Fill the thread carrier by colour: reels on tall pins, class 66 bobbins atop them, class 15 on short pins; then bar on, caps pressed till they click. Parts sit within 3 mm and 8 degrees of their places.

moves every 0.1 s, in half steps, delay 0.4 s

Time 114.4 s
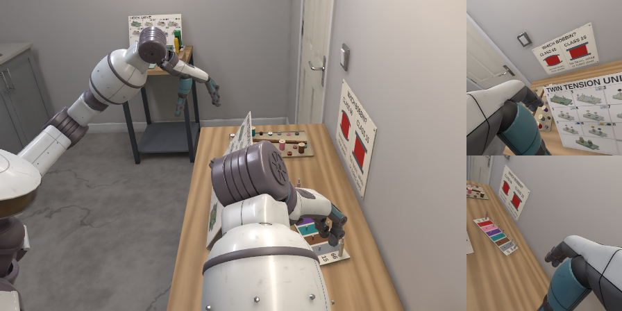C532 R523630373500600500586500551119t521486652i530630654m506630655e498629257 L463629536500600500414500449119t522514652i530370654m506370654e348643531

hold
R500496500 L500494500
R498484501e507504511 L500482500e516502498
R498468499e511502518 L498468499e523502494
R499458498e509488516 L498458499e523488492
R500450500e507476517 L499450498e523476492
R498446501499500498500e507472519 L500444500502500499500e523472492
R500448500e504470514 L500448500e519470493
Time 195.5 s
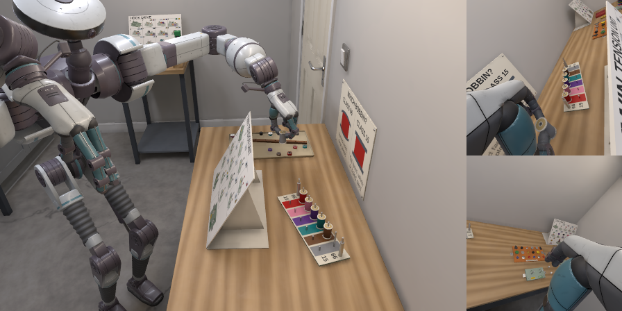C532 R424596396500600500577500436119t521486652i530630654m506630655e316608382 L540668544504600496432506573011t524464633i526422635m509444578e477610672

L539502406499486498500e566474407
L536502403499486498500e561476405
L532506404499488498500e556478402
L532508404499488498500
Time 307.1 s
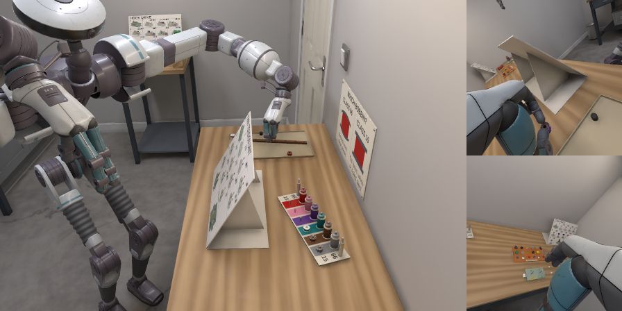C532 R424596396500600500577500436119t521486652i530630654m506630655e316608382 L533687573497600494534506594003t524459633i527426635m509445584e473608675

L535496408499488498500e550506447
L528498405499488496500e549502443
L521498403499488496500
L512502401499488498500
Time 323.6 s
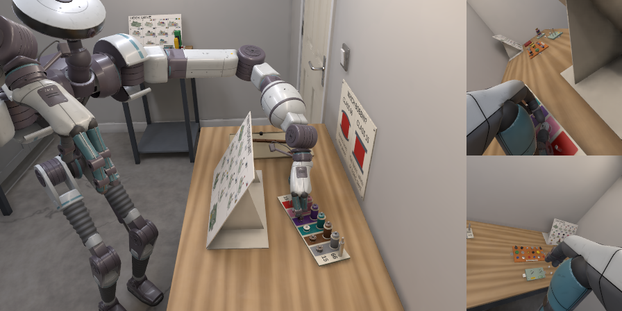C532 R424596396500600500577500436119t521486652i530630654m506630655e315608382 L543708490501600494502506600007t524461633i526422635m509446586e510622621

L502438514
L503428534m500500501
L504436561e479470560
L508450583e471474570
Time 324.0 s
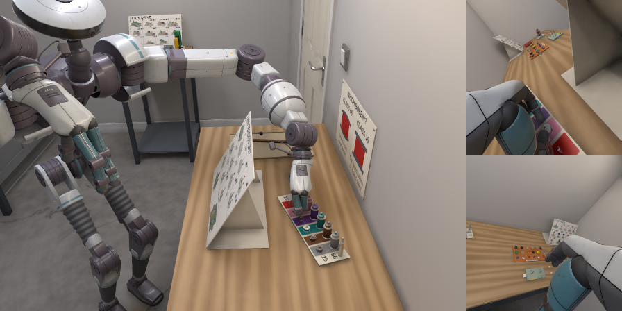C532 R424596396500600500577500436119t521486652i530630654m506630655e315608382 L543704490501600494502506600008t524462633i526421635m509446592e509620622

L507468595501498502500e463482578
L507484600
L507496602
L507500602
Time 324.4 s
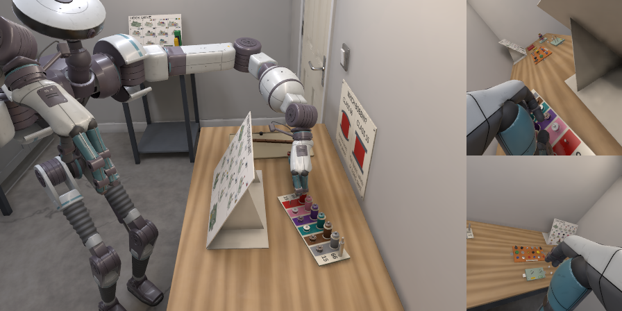C532 R424596396500600500577500436119t521486652i530630654m506630655e315608382 L544690502501600494502506600008t524462633i526421635m509446593e505615634

L508504604501498502500
L508508604
L509512601
L509514601
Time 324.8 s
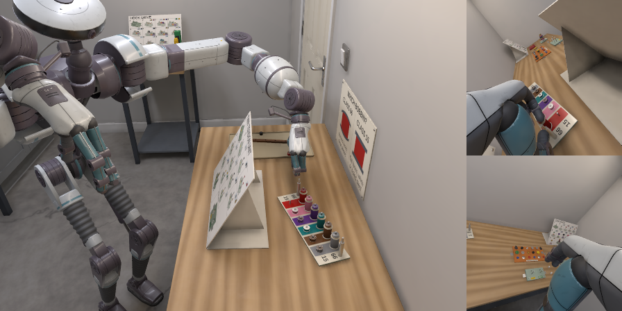C532 R424596396501600500577500436119t521486652i530630654m506630655e316608382 L545688521501600494501506600008t524462633i526421635m509446593e498613647

L509516601
L508520599501498502500
L508522599
L508526597
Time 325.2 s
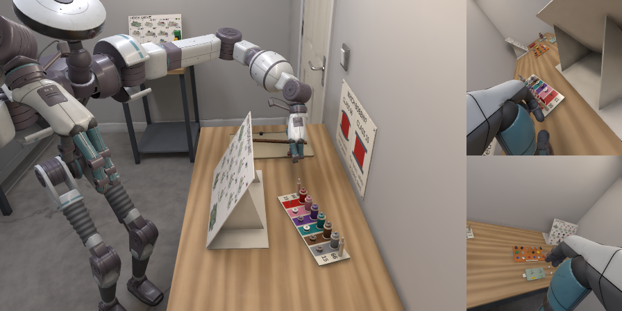C532 R424596396501600500577500436119t521486652i530630654m506630655e316608382 L547690546501600494500506600008t524462633i526421635m509446593e485612664

L507532593
L506538581
L504542561
L504542538502498499500
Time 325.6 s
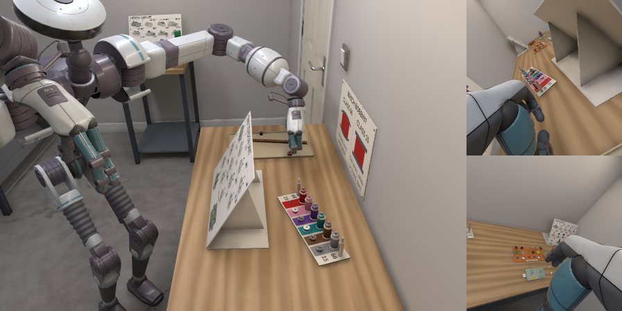C532 R424596396501600500577500436119t521486652i530630654m506630655e316608382 L549695568500600493499507600008t524462633i526421635m509446593e476610673

L503536518
L501528504
L499520498500500500500
L499514498
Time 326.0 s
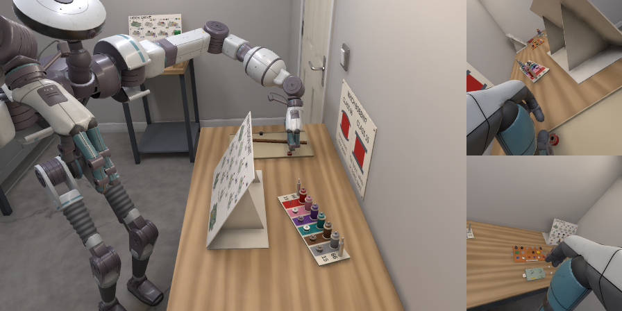C532 R424596396501600500577500436119t521486652i530630654m506630655e316608382 L550702581500600493499507600008t524462633i526421635m509446593e472609676

L500510500
L500508500
hold
L500502500
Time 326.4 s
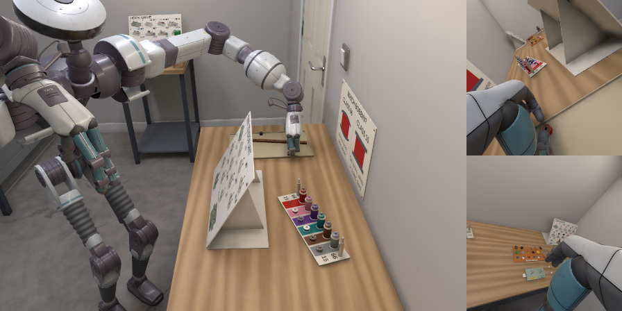C532 R424596396500600500577500436119t521486652i530630654m506630655e316608382 L550708583500600494499506600008t524462633i526421635m509446593e473609675

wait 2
Lt500498500i500503500
L498500501t500495500i500505500
hold
Li501505500
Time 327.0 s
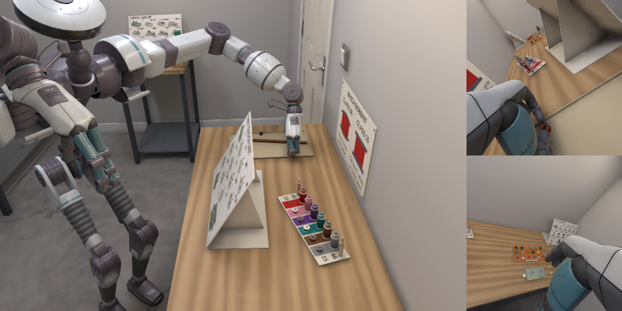C532 R424596396500600500577500436119t521486652i530630654m506630655e316608382 L550709583500600494499506600008t524462633i526421635m509446593e474609675

Lt500501500i500502499
Lt501500499i501502498m500500496
L500498500
L500484500t501497499i501503499
L499466490i500502500m500500496
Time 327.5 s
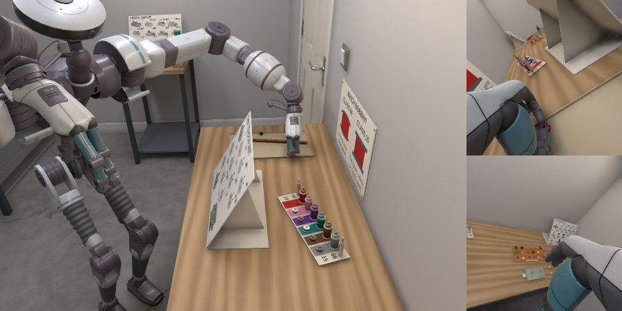C532 R424596396500600500577500436119t521486652i530630654m506630655e316608382 L550709583500600494499506600003t524459633i526425636m509446593e473609675

L494454464500502500500m500500496
L491454436500504500500m500500496
L487464416500506500500i500503499m500500497
L486474404500506500500
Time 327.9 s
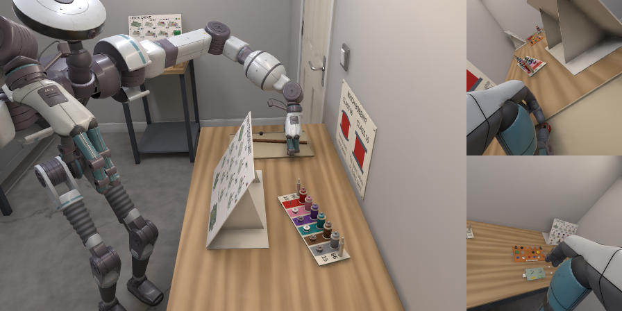C532 R424596396500600500577500436119t521486652i530630654m506630655e316608382 L550707583500600494499506600003t524459633i527426635m509446589e473609675

L487480400500506500500
L488484402500506500500e545512459
L488484402498506501500e546506456
L487482400498506501500
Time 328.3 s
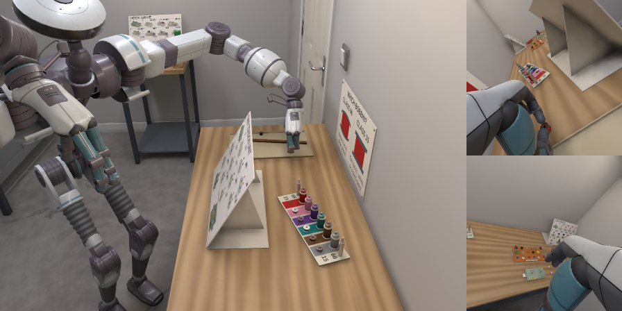C532 R424596396500600500577500436119t521486652i530630654m506630655e316608382 L548698568500600494502506600003t525459633i527426636m509446584e478610671

L487482400500506500500
L488486402500506500500
L488486402499506498500
L488488402499506498500e545502436
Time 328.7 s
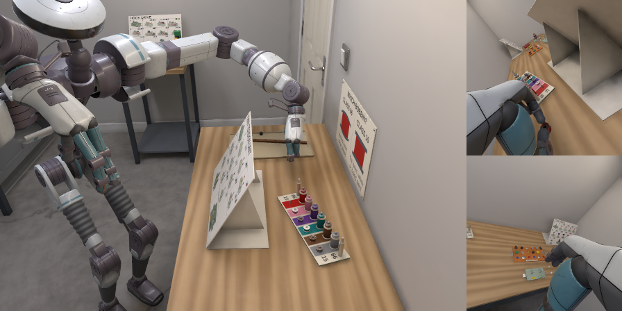C532 R424596396500600500577500436119t521486652i530630654m506630655e315608382 L545694546500600494506506600003t525459633i527426636m509446584e487612661

L489490399498506501500
L490500403498504501500
L490522411500504500500
L495538429
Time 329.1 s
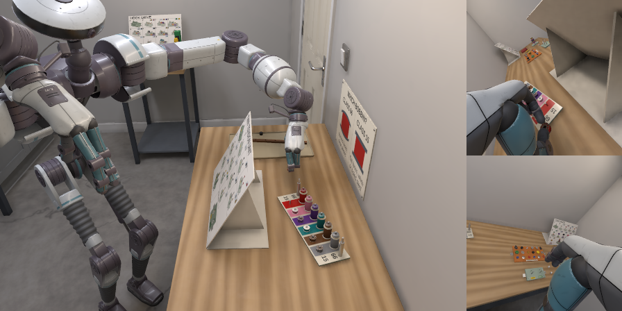C532 R424596396500600500577500436119t521486652i530630654m506630655e315608382 L542691524500600495511505599003t525459633i527426636m509446584e497614648

L497548457
L498548484e507512481
L499536498
L500522500
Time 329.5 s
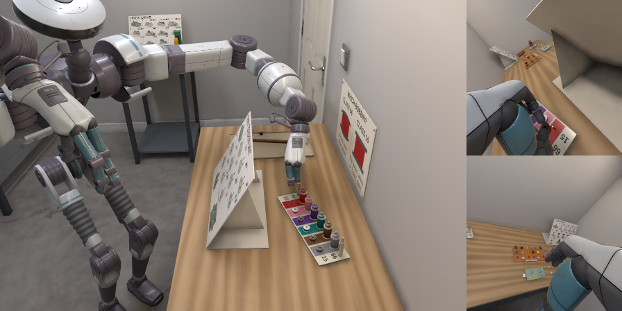C532 R424596396500600500577500436119t521486652i530630654m506630655e315608382 L540693504499600495515505599003t525459633i527426636m509446584e506617632

L500510500
L500504500499500498500
hold
hold
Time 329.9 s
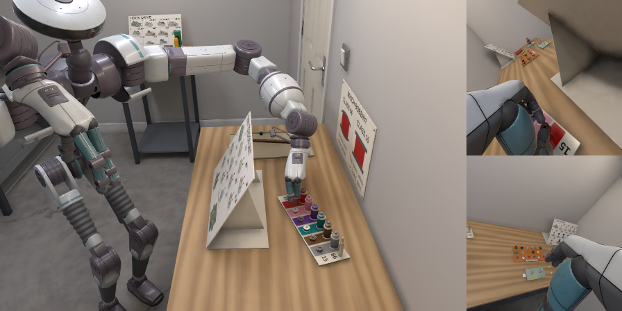C532 R424596396500600500577500436119t521486652i530630654m506630655e316608382 L539702500499600495515506599003t525459633i527426636m509446584e507619629

hold
L501500502
L501502504
L501506502
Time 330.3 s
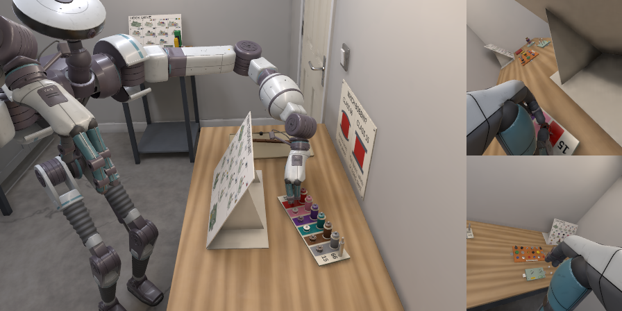C532 R424596396500600500577500436119t521486652i530630654m506630655e315608382 L539703500500600494515506599003t525459633i527426636m509446584e507619629

L500508500
L500510500
L500512500
L500512500
L500510500
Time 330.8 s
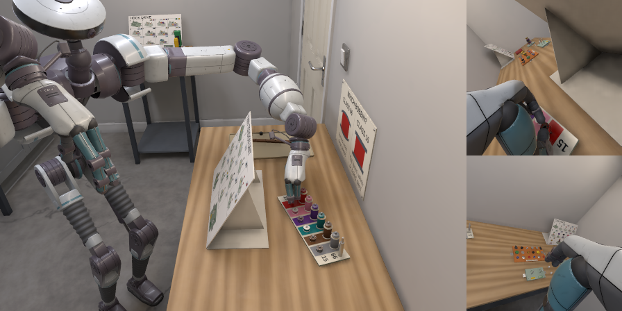C532 R424596396500600500577500436119t521486652i530630654m506630655e315608382 L540704500500600494515506599003t525459633i527426636m509446584e506620630

L500510500
L500510500
L500508500
hold
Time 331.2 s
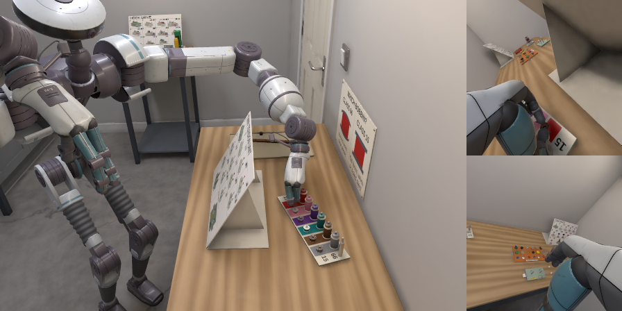C532 R424596396500600500577500436119t521486652i530630654m506630655e315608382 L539706500500600494515506599003t525459633i527426636m509446584e507621629

hold
Lt499498499i500502499
Lt500499500i500501500
Lt500501500i500499500
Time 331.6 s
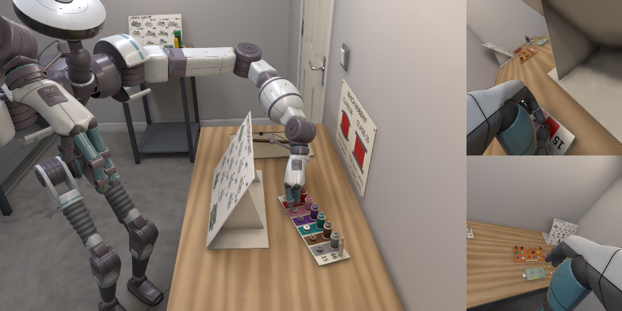C532 R424596396500600500577500436119t521486652i530630654m506630655e315608382 L539708500500600494515506599003t525459633i527426636m509446584e507621629

hold
Lt500502500i500498500
Lt500502500
Lt500503500i499497500
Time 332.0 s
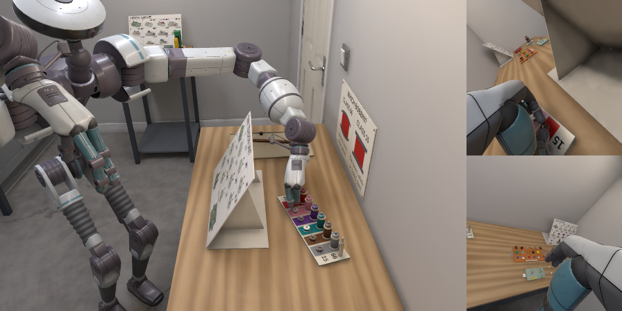C532 R424596396500600500577500436119t521486652i530630654m506630655e315608382 L539708500500600494515506599004t524460633i527426635m509446584e507621629

Lt500501500m500500504
Li500498500m500500507
Lm500500507
L500496500m500500505
L500482500m500500503
L502464506
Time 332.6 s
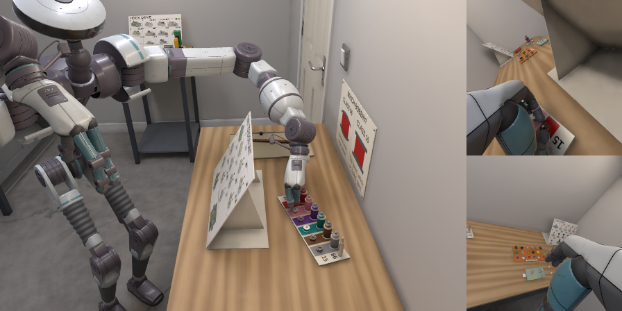C532 R424596396500600500577500436119t521486652i530630654m506630655e315608382 L539708500500600494515506599008t524462633i526423636m509446586e507621629

L500448523e490478525
L500444546e481474545
L500456575e470478564
L497480596e460486575
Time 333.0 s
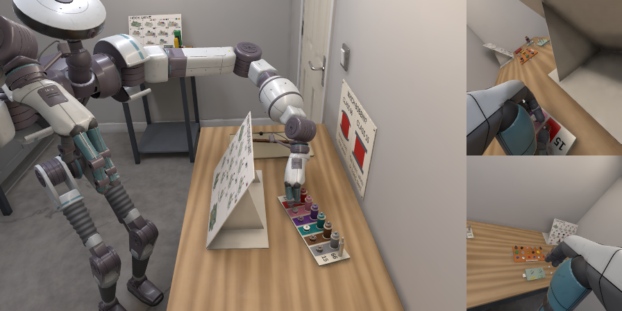C532 R424596396500600500577500436119t521486652i530630654m506630655e315608382 L540704501500600494515506599008t524462633i526422636m509446592e506620630

L499494604e455490577
L497502604501502502500e455486570
L495506603
L494506601
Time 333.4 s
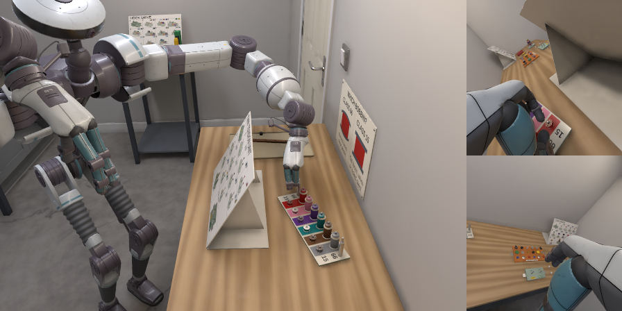C532 R424596396500600501577500436119t521486652i530630654m506630655e315608382 L539695513500600494515506599008t524462633i526422636m509446593e502616639

L495506603
L496506605
L493508603
L493506602501502502500
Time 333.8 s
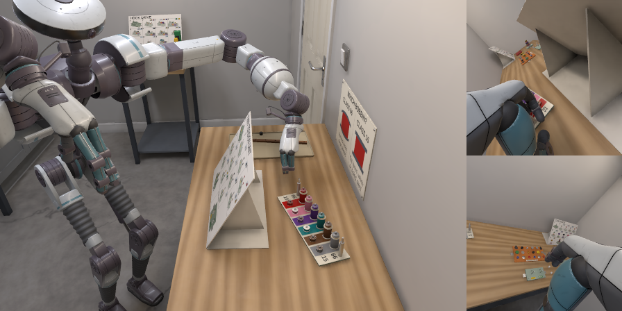C532 R424596396501600500577500436119t521486652i530630654m506630655e315608382 L539696536500600494515506599008t524462633i526422636m509446593e492614655

L491504602
L491504604
L491504604
L491504604
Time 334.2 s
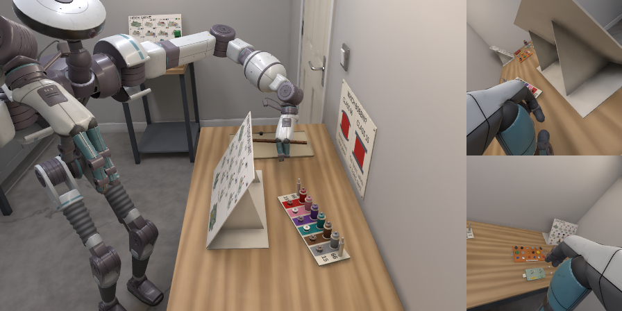C532 R424596396501600500577500436119t521486652i530630654m506630655e315608382 L538697558500600494515506599008t524462633i526422636m509446593e480611669

L489504603
L488506601e449492533
L489512596
L491518588
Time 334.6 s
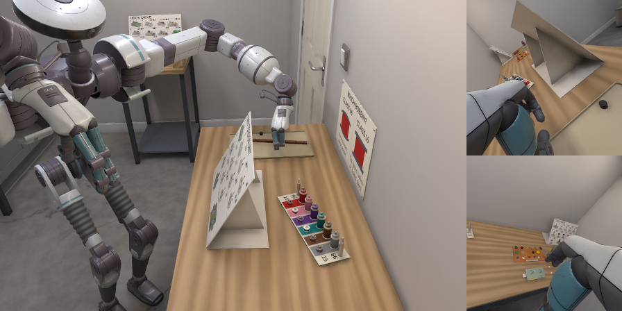C532 R424596396501600500577500436119t521486652i530630654m506630655e315608382 L535698584500600494516506598008t524462633i526422636m509446593e465606681

L491528567
L493534543502502499500
L498532521
L500526506
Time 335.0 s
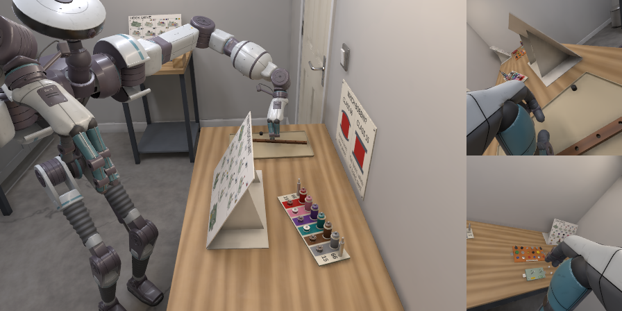C532 R424596396501600500577500436119t521486652i530630654m506630655e315608382 L533700605499600493516507598008t524462633i526422636m509446593e454604688

hold
L500504500
hold
hold
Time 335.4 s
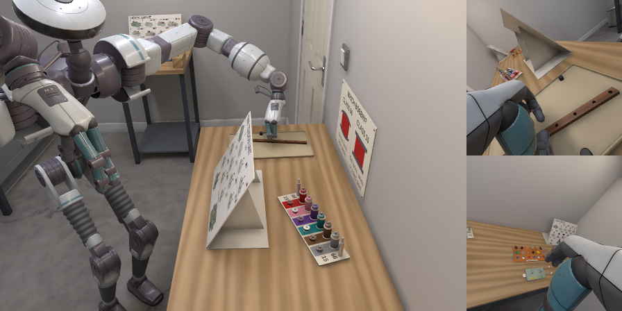C532 R424596396500600500577500436119t521486652i530630654m506630655e315608382 L532706611499600494517506598008t524462633i526422636m509446593e454604688

hold
L500504500
L500510500
L500512500
L500512500
L500510500
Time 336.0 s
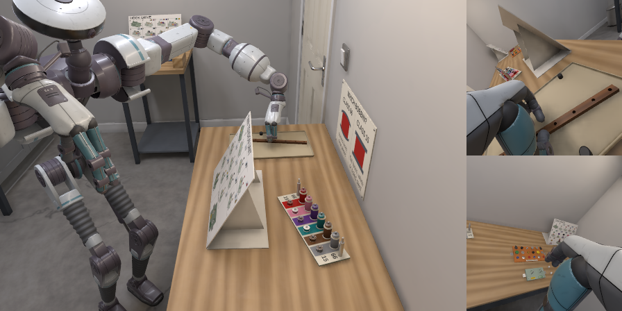C532 R424596396500600500577500436119t521486652i530630654m506630655e315608382 L532708611499600494517506598008t524462633i526422636m509446593e454604688

L499510498
L499508498
L500504500
hold
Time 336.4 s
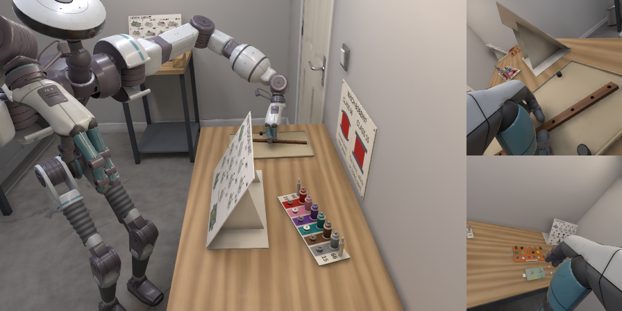C532 R424596396500600500577500436119t521486652i530630654m506630655e315608382 L532710611499600494517506598008t524462633i526422636m509446593e455605687

hold
L500502500t500499501i500502500
Lt500496500i500505500
hold
Lt500496500i501505500
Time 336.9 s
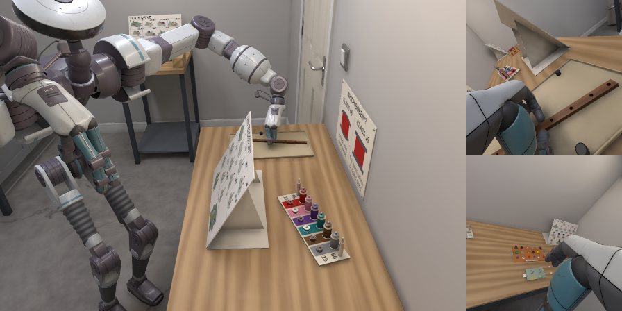C532 R424596396500600500577500436119t521486652i530630654m506630655e315608382 L532711611499600494517506598007t524462633i526422636m509446593e456605687

Lt500501500i500501500
Lt500499499i500503499m500500499
Lt501497498i501504498m500501496
Lt501495498i501504498
L500498500t501494498i501505498m500500496
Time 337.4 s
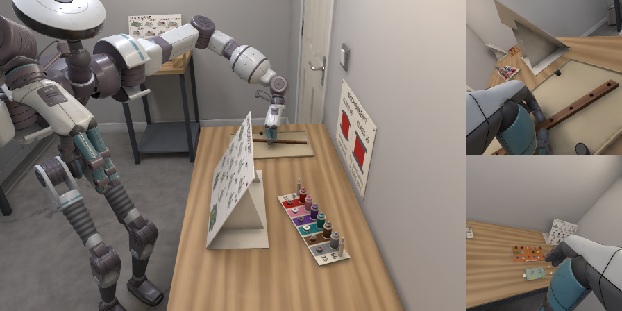C532 R424596396500600500577500436119t521486652i530630654m506630655e315608382 L532711611499600494517506598003t524460633i527426636m509446592e456605687

L500484500m500500496
L502464499500498500500m500500496
L511440495500492500500i501505498m500500496
L521426492500486500500m500500496e482494509
L531430485500480500500e486502508
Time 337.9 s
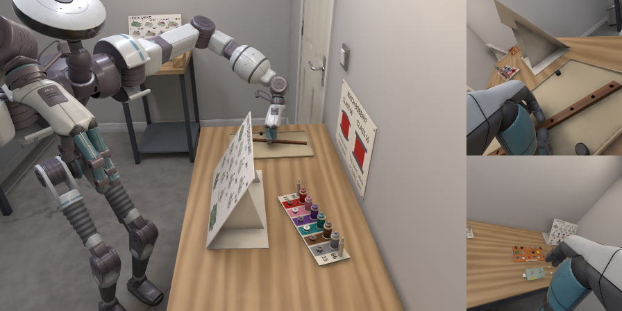C532 R424596396500600500577500436119t521486652i530630654m506630655e315608382 L532710611499600494517506598002t524458633i527427635m509446587e455605687

L541442476500474500500m500500496e500498500
L545454469500470500500e507494496
L540464466500468500500
L541464460498466501500m500498499
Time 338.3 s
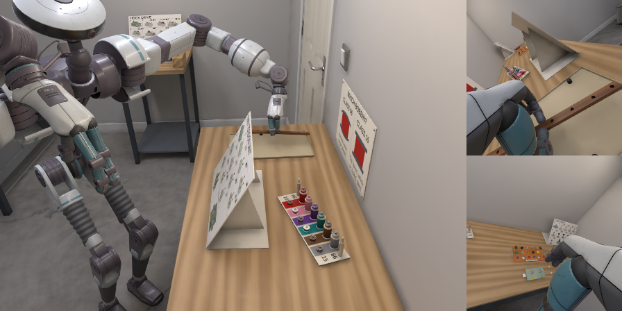C532 R424596396500600500577500436119t521486652i530630654m506630655e315608382 L536696609500600495507505600001t524458633i527427635m509446582e451604689

L537470455500466500500
L534474451499468498500
L532474450499468498500
L529476446499466498500
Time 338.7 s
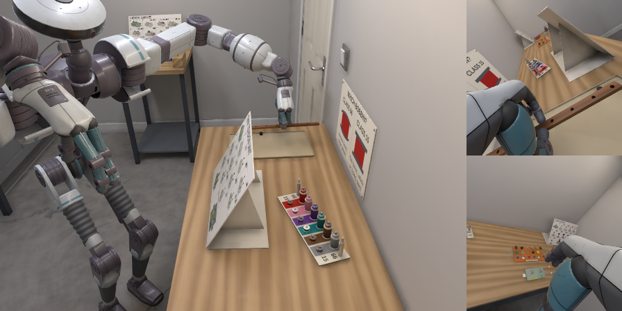C532 R424596396500600500577500436119t521486652i530630654m506630655e316608382 L546687602500600494483506598002t524458633i527427635m509446580e454602688

L528478443499466498500
L525480441499468498500
L523480440501468498500
L520482436501468498500
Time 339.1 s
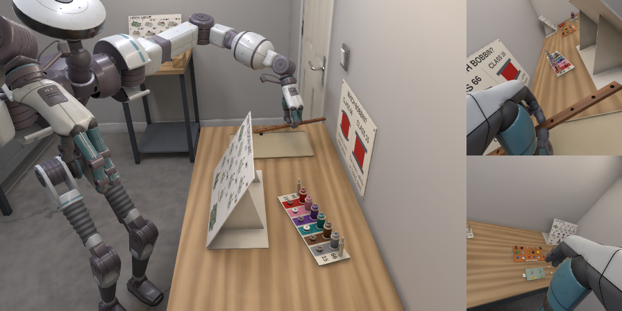C532 R424596396500600500577500436119t521486652i530630654m506630655e316608382 L553681591501600495459505591002t524458633i527427635m509444579e458601686

L519482435499468498500
L517484433499468498500
L516484431501468498500
L512486428501470498500
